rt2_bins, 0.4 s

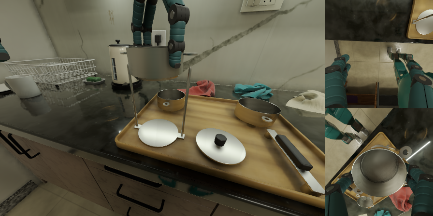R 411 108 1052, 0 -1 -100, 65 76 -1, 98, tips 0 -58 146, 12 57 146, -12 57 146. L 275 343 1065, 0 0 -100, 0 -100 0, 126, tips 0 75 145, 12 -74 147, -12 -74 147. Base. Head 18 30. Camera 194 27 1068, 82 26 -50, 30 -95 0

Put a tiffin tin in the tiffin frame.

0 128 128 123 128 128 128 87 128 128 128 128 128 128 128 128 128 128 128 128 128 128 128 0 128 128 128 128 128 128 128 128 128 128 128 128 128 128
